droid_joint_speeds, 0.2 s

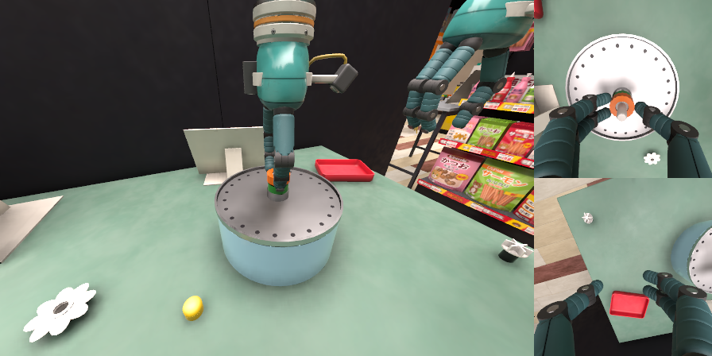R joints 72 86 -49 114 96 -92 -44, 419 -330 195, 0 0 -100, 0 100 0, 55, tips 0 -36 146, 12 35 147, -12 35 147. L joints 104 24 -80 90 -89 84 -102, 416 -75 132, 0 0 -100, -99 16 0, 31, tips 0 25 145, 12 -24 147, -12 -24 147. Torso joints 461. Base. Head -11 30. Camera 196 -17 252, 85 -16 -50, -19 -98 0

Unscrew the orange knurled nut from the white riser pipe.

[0.00, 0.00, 0.00, 0.00, 0.00, 0.00, 0.01, 0.56, 0.000, 0.000, 0.000, 0.000, 0.000, 0.000, 0.000, 0.000, 0.000, 0.00, 0.01, 0.00, 0.02, 0.00, 0.00, 0.00, 0.89, 0.000, -0.016, -0.006, 0.000, 0.015, 0.000, 0.000, 0.015, 0.000, 0.000, 0.000, 0.000, 0.00, 0.00, 0.00]
